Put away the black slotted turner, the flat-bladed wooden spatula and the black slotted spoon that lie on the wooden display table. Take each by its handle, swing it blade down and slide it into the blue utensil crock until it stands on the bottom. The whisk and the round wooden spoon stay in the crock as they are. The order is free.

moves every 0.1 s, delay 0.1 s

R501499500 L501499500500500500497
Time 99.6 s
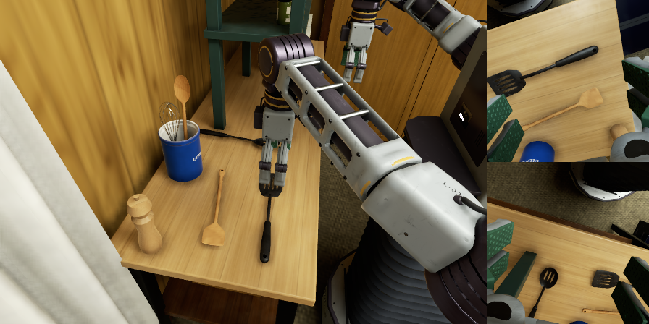C540 R580591465500600500479500402112e641551543 L518604376500600501480500402112e566568290

L500500502500498500500
L498502505500496500491
L495506510500492500500
L491510516500486500491
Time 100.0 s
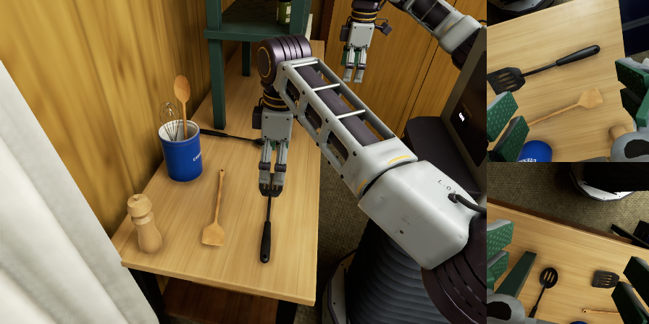C540 R580591465500600500479500402112e641551543 L517606378500600500486500401102e565569292

L489513521501482500500
L488514523501481500490
L488515524500481500500
L487515524500481500490
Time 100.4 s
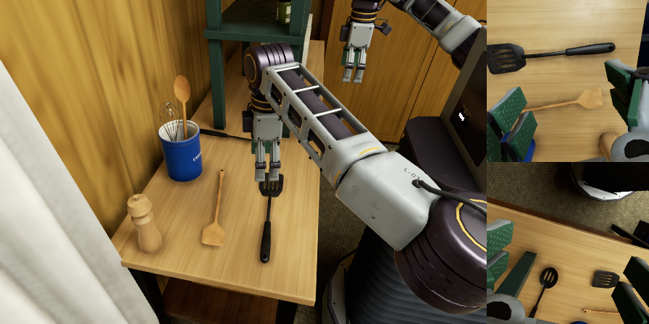C540 R580591465500600500479500402112e641551543 L511612387501600501514501401085e560570301

L487515524501481500500
L488515523501481500491
L488515523501480500500
L487514523501480500491
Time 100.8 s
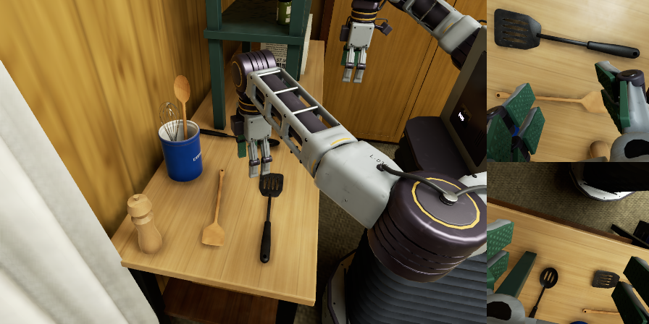C540 R580591465500600500479500402112e641551543 L505620398502600502542501409069e556573311

L487514523501481501500
L487515523500481501491
L488514522500481500500
L488514523501481500494
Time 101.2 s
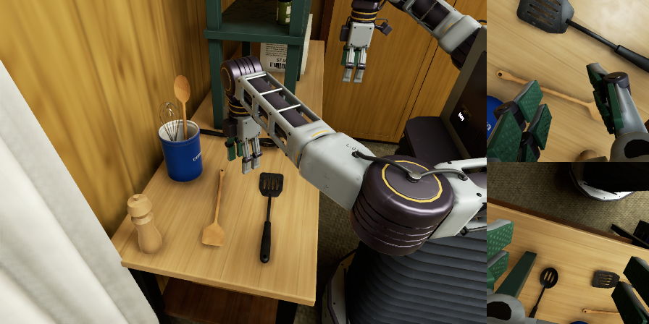C540 R580591465500600500479500402112e641551543 L499626408502600502565500424052e553575322

L487515523501481501500
L487515523501480501500
L487514523501480500500
L487514523501481500500
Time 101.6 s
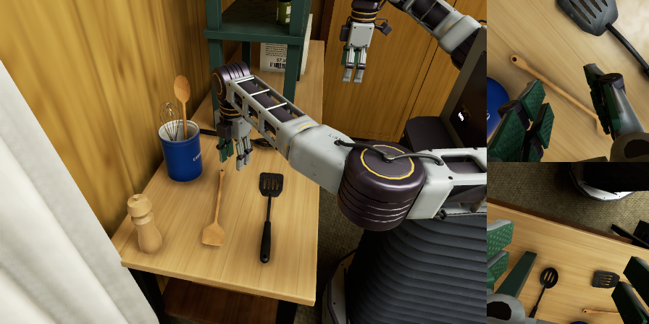C540 R580591465500600500479500402112e641551543 L493633418502600503584500447047e552578335

L487515523501481500500
L488515522501481501500
L489517520500481501500
L490519518500481501500
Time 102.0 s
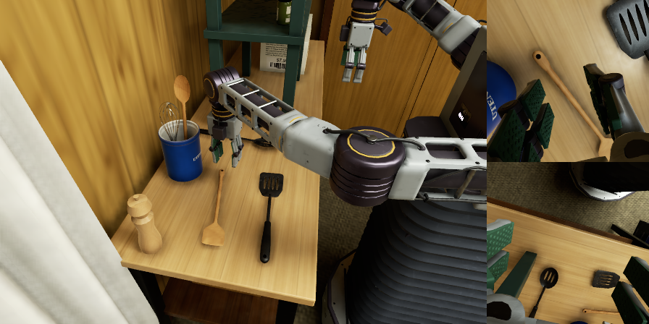C540 R580591465500600500479500402112e641551543 L487641428501600504596500472047e553581349

R501498498 L492522514501482500500
L494524511501485500500
L496523508501489501500
L497516506501493501500
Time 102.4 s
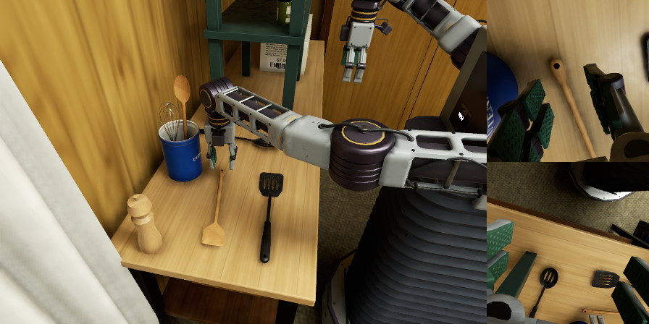C540 R580591465500600500479500402112e641551543 L484651434501600505600499495047e556585360

L499508502
L501502500
L501499498
hold
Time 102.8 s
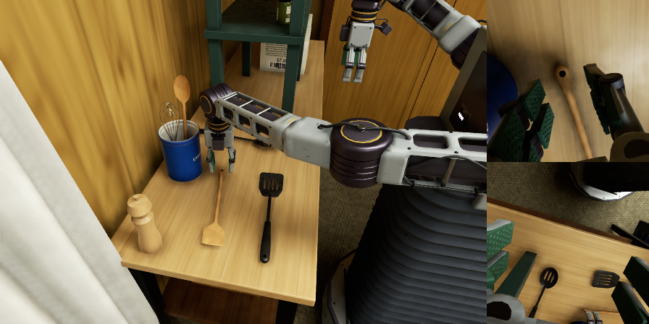C540 R580591465500600500479500402112e641551543 L483654435501600505600500497047e556586363

hold
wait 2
L502497497
L503496497
hold
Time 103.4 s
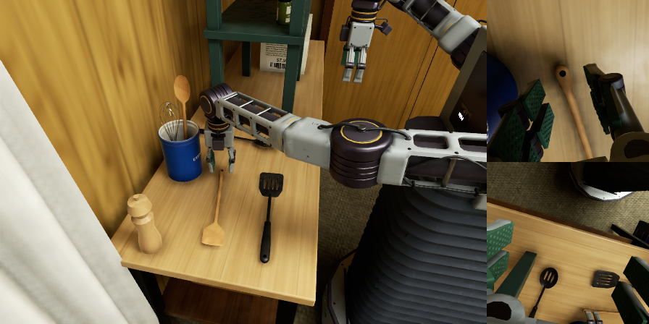C540 R580591465500600500479500402112e641551543 L483654435500600505600500497047e556586362

L502498498
hold
hold
L502503499
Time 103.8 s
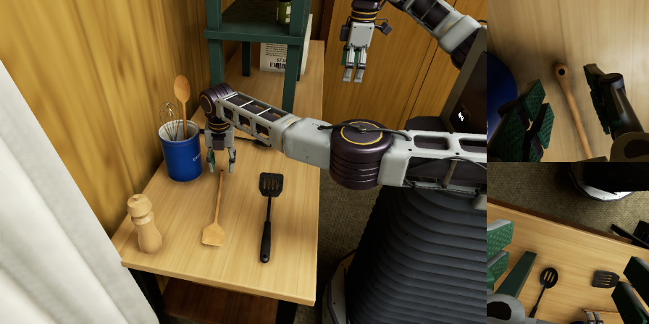C540 R580591465500600500479500402112e641551543 L483653434500600505600500497047e556586361

L502509500500499500494
L502515500
L502517499500499500492
L502516499
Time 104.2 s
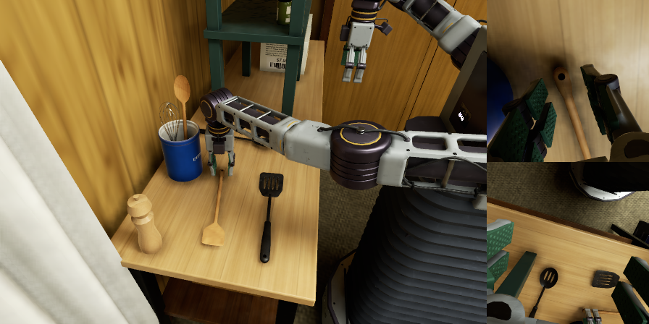C540 R580591465500600500479500402112e641551543 L484659435501600505600499498037e557589364

L502512499
L502506498
hold
hold
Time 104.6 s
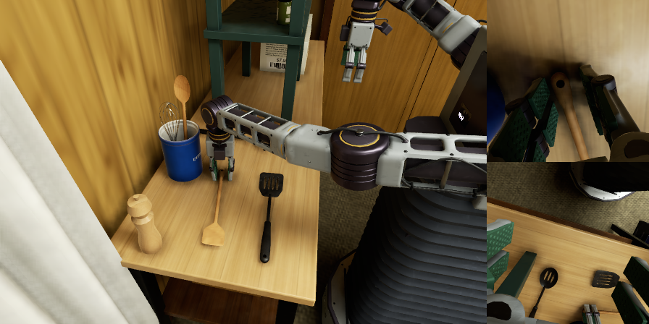C540 R580591465500600500479500402112e641551543 L484663435500600505600500499037e558590365

L502500498500500500463
hold
hold
hold
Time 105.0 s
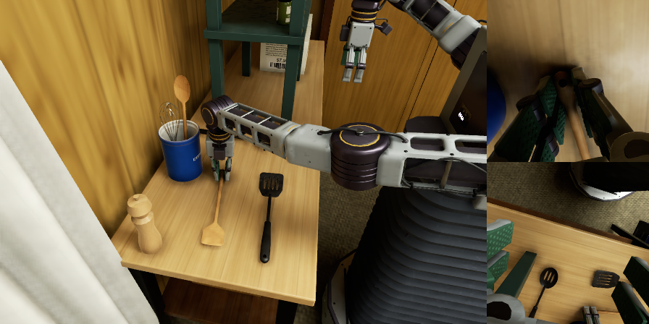C540 R580591465500600500479500402112e641551543 L483663435500600505600500498016e558590365

L502499498
L502494498501500500500
L502488498501499501500
L501477498503497503500
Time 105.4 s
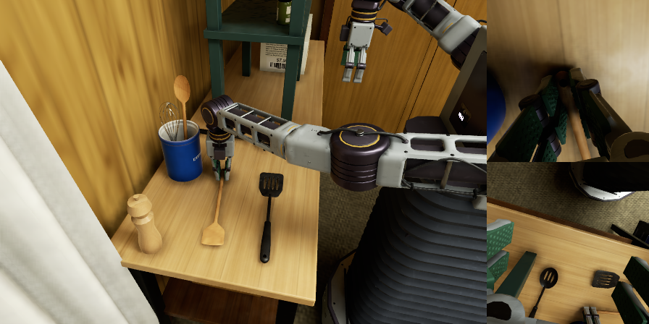C540 R580591465500600500479500402112e641551543 L484661435500600505600501499015e557590363

L502468498505495504500
L501463498508493506500
L500462500510491509500
L499460502511490510500
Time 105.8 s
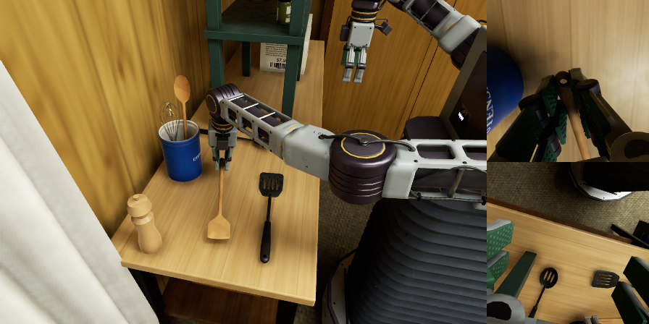C540 R580591465500600500479500402112e641551543 L483647435488598515599510510015e553585348

L499460503512489510500
L497461503512489511500
L497461503512489511500
L498462503512490510500
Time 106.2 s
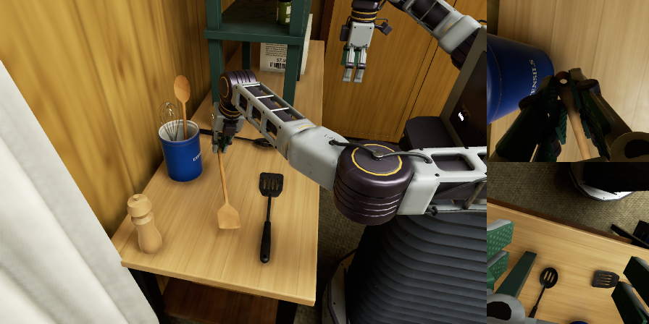C540 R580591465500600500479500402112e641551543 L482631437470591528593522528015e552580335

L498461503512490510500
L497461503512489511500
L497461503512489511500
L498461503511489511500e501489491
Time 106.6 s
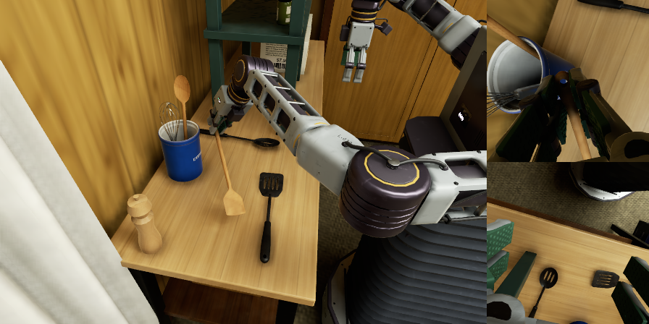C540 R580591465500600500479500402112e641551543 L480615439451579537583529547015e553576327

L498462503511489511500
L497461503512489511500
L498462503512490510500
L498461503511489511500
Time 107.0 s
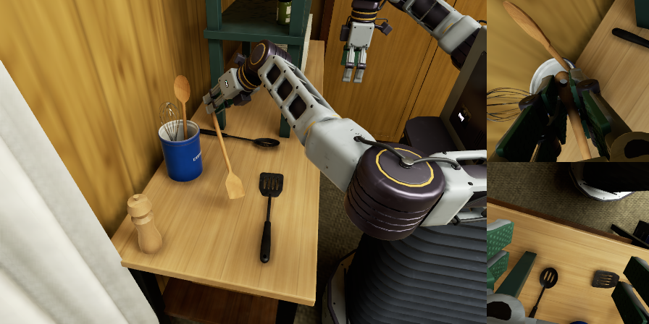C540 R580591465500600500479500402112e641551543 L479599441434563540569532565015e553573324

L497461502511489511500
L497460502512489511500
L498460503512489511500
L498461503512489512500
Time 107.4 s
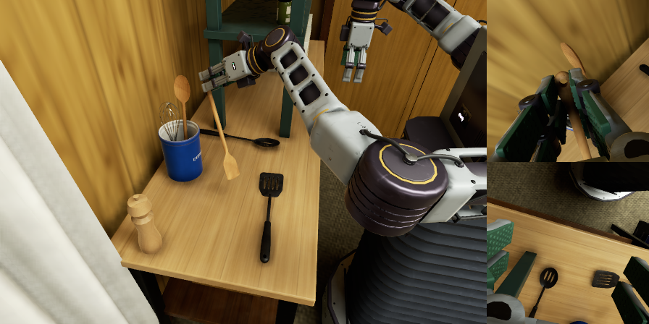C540 R580591465500600500479500402112e641551543 L478583442419545537553529580015e553571325

L498460503512489512500e499496511
L498461502512489511500e499495513
L498460502512488511500e499491518
L498461502511488511500e501482517
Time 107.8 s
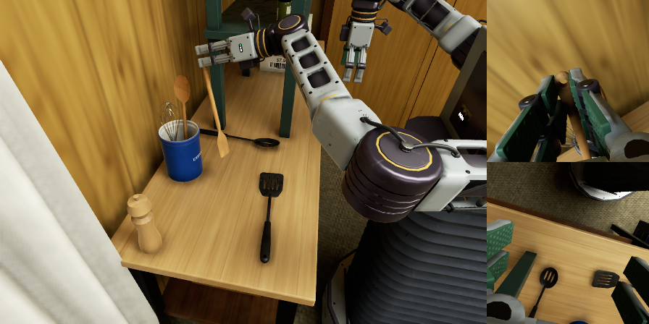C540 R580591465500600500479500402112e641551543 L476567444407525529534521592015e553568330

L497462502511489511500e502474519
L494466501511490511500e504471518
L489471501511490510500e505471522
L486481500508492507500e506475521
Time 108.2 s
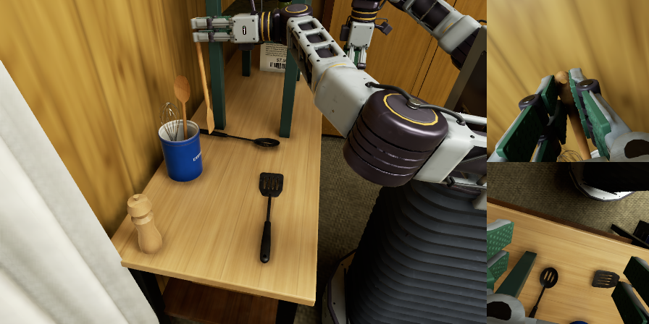C540 R580591465500600500479500402112e641551543 L473553445402506516517509598015e554556338

L488488500505495505500e505482517
L492494499503497503500e503493510
hold
hold
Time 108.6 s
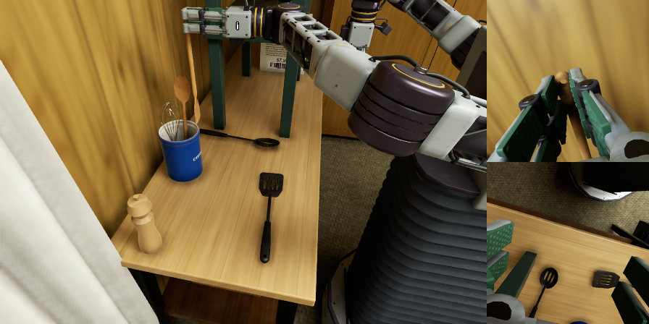C540 R580591465500600500479500402112e641551543 L469550446401500511511505599015e556551342

hold
hold
L494499499e502495505
L486499500500500499500e504489510
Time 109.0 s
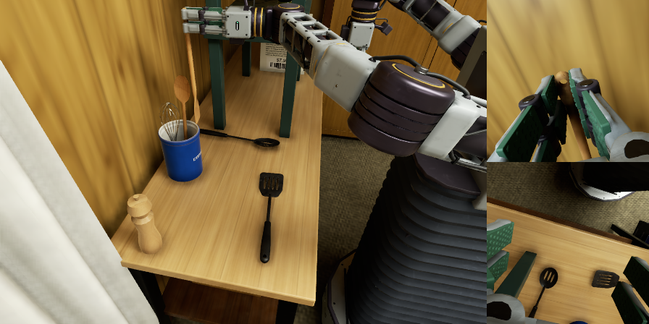C540 R580591465500600500479500402112e641551543 L468550445401500511511505599015e556550343

L475499502e506487516
L467500503500500498500e506490524
L464502502e507492527
L467506502e506497527
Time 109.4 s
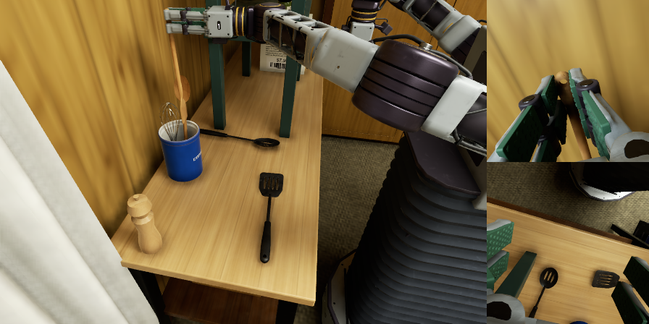C540 R580591465500600500479500402112e641551543 L454551447401502510510505599015e559545351

L477515501500501499500e502506520
L488526499e498513511
L494536497e496516508
L495537497e498513510
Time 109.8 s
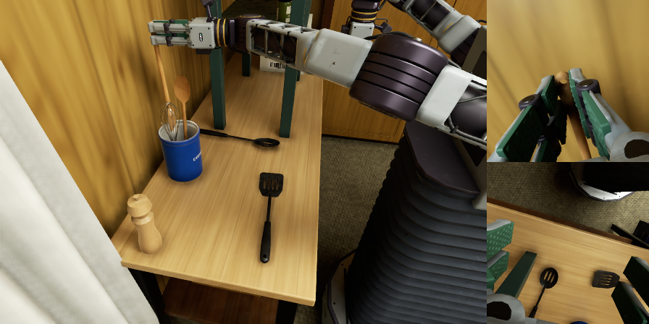C540 R580591465500600500479500402112e641551543 L447561447401503511511504599015e559548356

L495540497e498515511
L494538497e497520510
L494538496e496523509
L495538496
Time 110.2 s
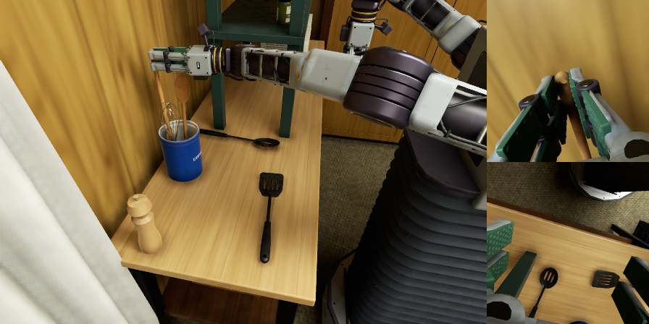C540 R580591465500600500479500402112e641551543 L444579447401503511511505599015e557554359

L498533497
L500529498
L501523498
L501517498
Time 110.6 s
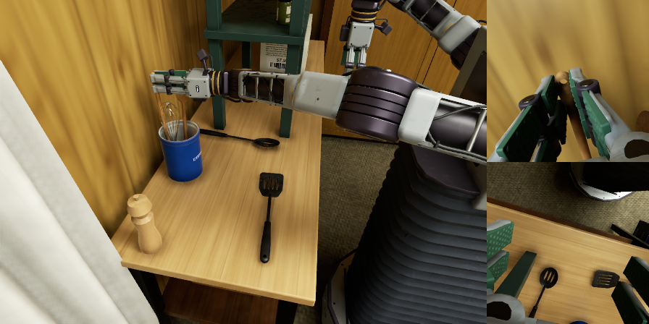C540 R580591465500600500479500402112e641551543 L443592446401503511511505599015e556562361

L501510498
L502506498
hold
L501499498
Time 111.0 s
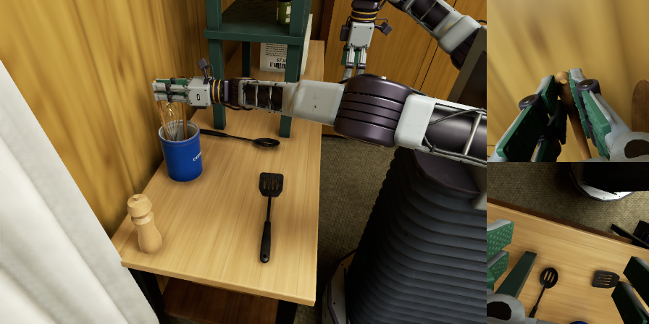C540 R580591465500600500479500402112e641551543 L443596446401503511511505599015e556564361

hold
L501498499
hold
L502500499e501502507
L502503498500500500518e501502508
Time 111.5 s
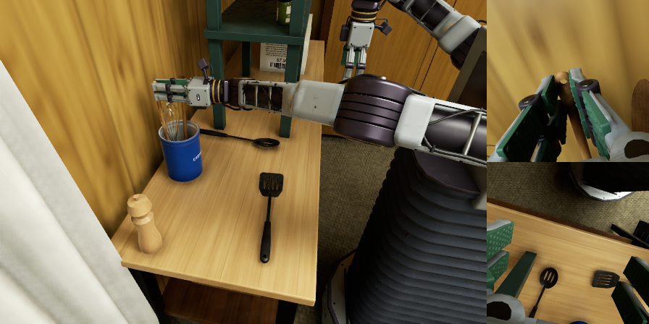C540 R580591465500600500479500402112e641551543 L443596446401503511511505599015e556564361

hold
hold
hold
hold
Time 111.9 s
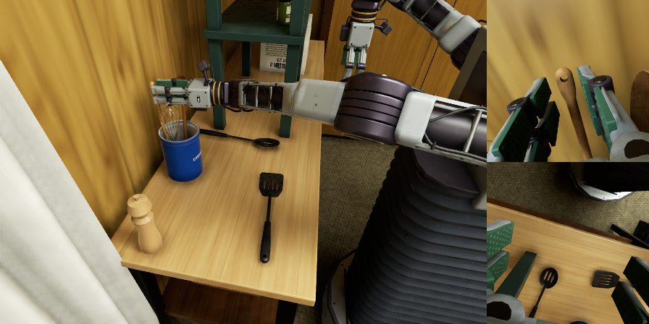C540 R580591465500600500479500402112e641551543 L443597446401503511511505599033e556563362

L507495498
L515491497
L526486495499501499500
L535484493497503497503
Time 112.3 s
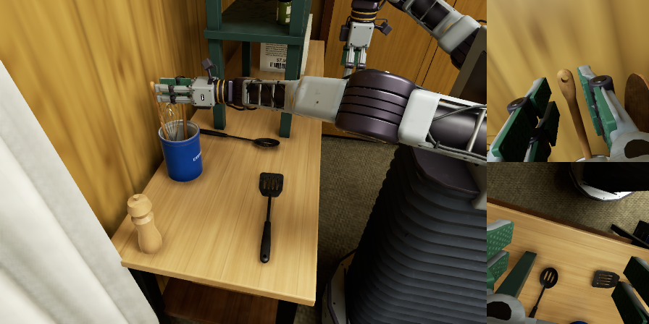C540 R580591465500600500479500402112e641551543 L448595446401504512512505599033e556559357

L542485493494506495500
L544488493491509493505e504468470
L544491494490511491500e507468471
L544493494489512491500e509470471
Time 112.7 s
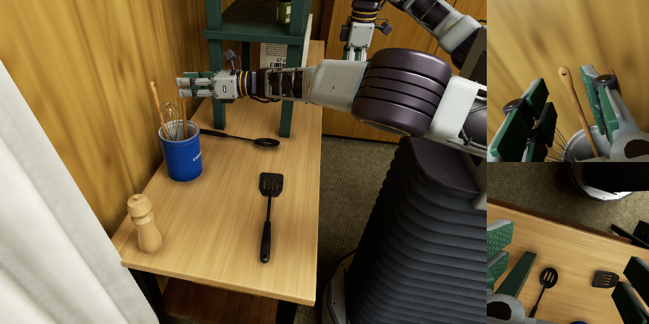C540 R580591465500600500479500402112e641551543 L467590444404515523525515596039e558544343

L543496492488512490500e510474471
L540499488488512490505e511476471
L532506481489512490500e511481469
L524514473489512490500e511486467
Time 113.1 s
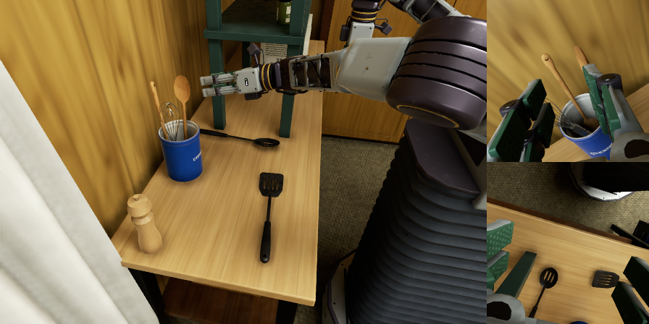C540 R580591465500600500479500402112e641551543 L483590439412532536544525586044e563534330

L518520466488512490503e508497461
L515523464488512490505e506506457
L514524462489512489500e504515456
L515524463489512490503e504519458
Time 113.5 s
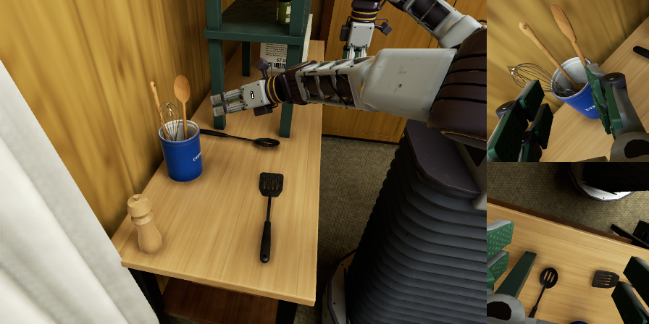C540 R580591465500600500479500402112e641551543 L490600425425550543562531572049e566535312

L515524463489512490500e508511465
L515524463488513490500
L514523464489512490500
L514523465489512490505
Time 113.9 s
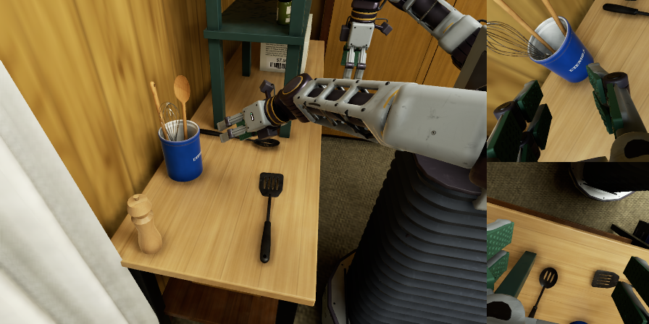C540 R580591465500600500479500402112e641551543 L496610410441567545578532555052e571537299

L514522465489511491500
L514521466489511491500
L514522466489511491500e503524478
L514523465489512490500e501538473
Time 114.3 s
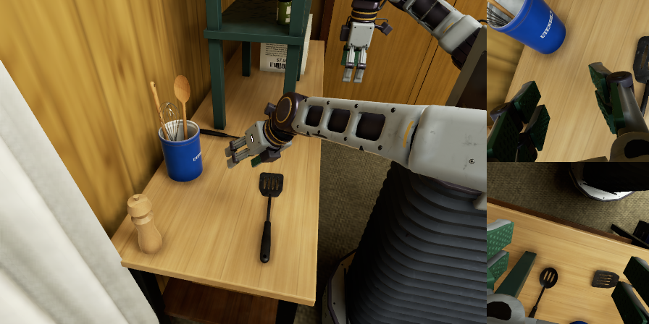C540 R580591465500600500479500402112e641551543 L502620396457580542589528536057e575541290

L514525462488513489500e502536476
L514524462488513490500e503529481
L516524462488512490500e503523486
L515523462489512490500
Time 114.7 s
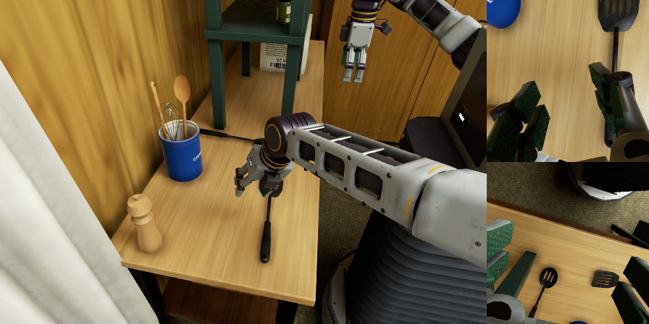C540 R580591465500600500479500402112e641551543 L508631380477591533597519515057e577554280

L514525463488512490500
L514528466488512490500
L512530471489511491500
L510532474490510492500e492514505
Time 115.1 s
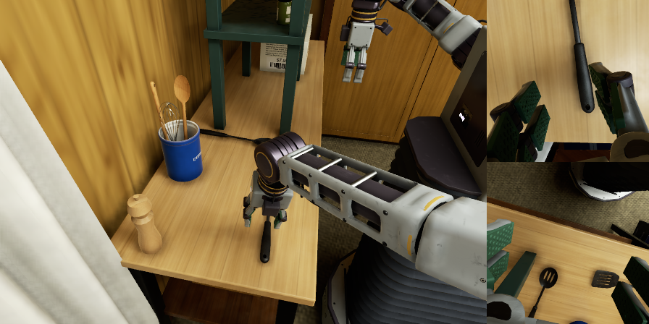C540 R580591465500600500479500402112e641551543 L513643366495598521600506496057e577558279

L508527482493507494500e492516505
L506519488496504497500
L503509493498502499500
L502502498
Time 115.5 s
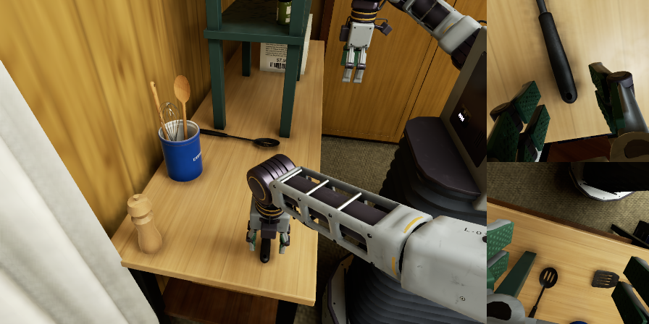C540 R580591465500600500479500402112e641551543 L515652360502599514599500488057e576562279

L501499500
hold
hold
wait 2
L501498501
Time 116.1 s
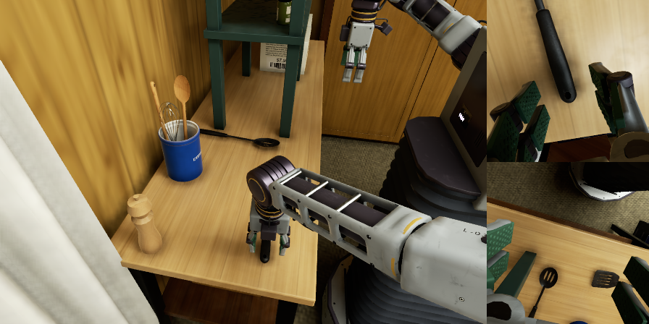C540 R580591465500600500479500402112e641551543 L515652360502599514599500488057e575562279

hold
L501499501
hold
hold
